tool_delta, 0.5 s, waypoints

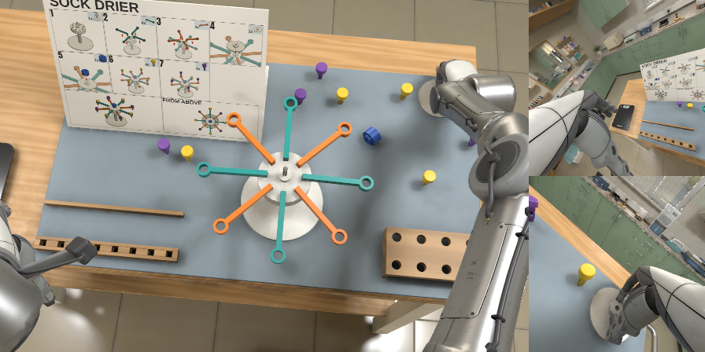R 395 1149 616, 1 100 0, -5 0 100, 11, tips 17 31 122, 18 71 123, 7 47 77, -10 44 69. L -282 682 157, 0 100 0, 64 0 -77, 104, tips 9 10 133, 25 -112 135, 6 -113 135, -11 -113 131. Base. Camera 1165, 0 94 35, 100 -1 0

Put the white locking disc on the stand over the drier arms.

R500500488500500500489t500507499i501493498m500500494r500500494 L500500500500500500500 B500500500
